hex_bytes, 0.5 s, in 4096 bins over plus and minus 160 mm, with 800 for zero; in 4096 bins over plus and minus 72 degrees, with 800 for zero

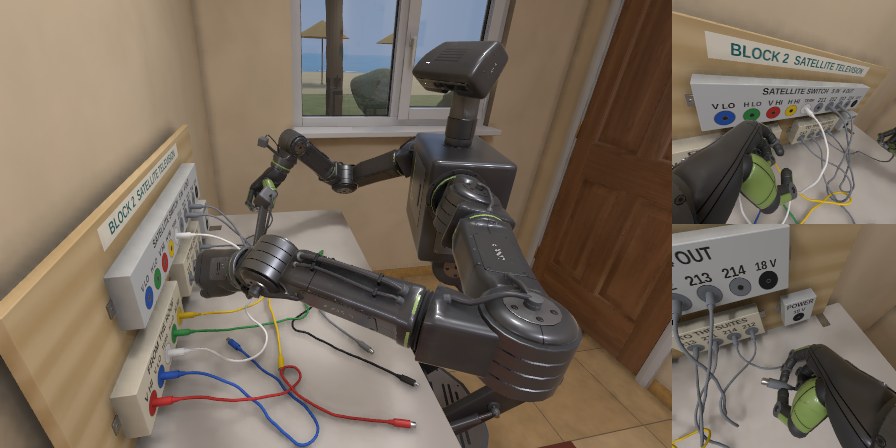R -203 421 891, 5 81 -58, -84 35 42, 1, tips 18 35 106, 23 56 107, 6 45 63, -10 43 56, -22 42 51. L -183 363 528, -1 64 77, 100 0 2, 10, tips 17 -29 107, 18 -65 108, 6 -44 74, -10 -40 66, -21 -39 60. Base. Camera 574, 1 45 89, 100 -3 0

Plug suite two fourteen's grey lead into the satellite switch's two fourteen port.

AFF8D272A71F958AF7FFF7FF8047FB7FD8027F88008008008008008008008008007FC7FF7FE800800800E65800800800800800800800800800800800800800800800800800800
